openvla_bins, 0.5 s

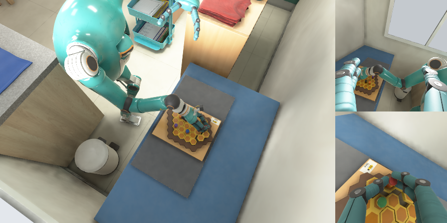R 196 73 975, 74 50 44, -7 71 -70, 6, tips 0 -12 145, 12 9 145, -12 14 147. L 42 -319 727, -34 94 -6, -94 -34 -7, 126, tips 0 75 145, 12 -74 147, -12 -74 147. Base. Camera 1017, 0 -37 -93

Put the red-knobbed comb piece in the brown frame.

126 129 131 128 127 131 0 128 127 129 128 128 128 128 127 128 128 128 128 128 128 128 255 128 128 128 128 128 128 128 128 128 128 128 128
